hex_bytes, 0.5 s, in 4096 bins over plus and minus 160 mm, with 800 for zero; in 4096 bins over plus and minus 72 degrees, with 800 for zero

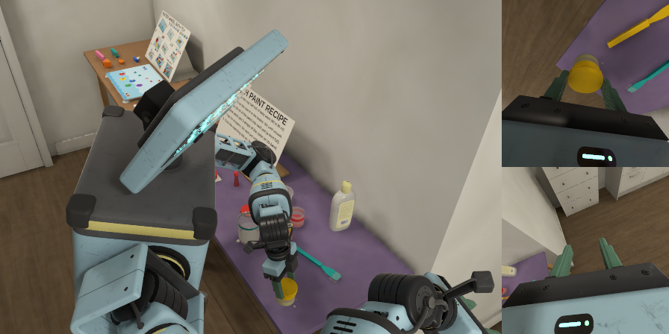R 377 639 423, 79 57 22, 27 -1 -96, 50. L 100 1014 781, 19 98 -11, 51 0 86, 61. Base. Camera 1127, 0 61 79, 100 0 0

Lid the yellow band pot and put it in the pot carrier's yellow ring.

8008008008008008008C876F80856B800800800893800800800
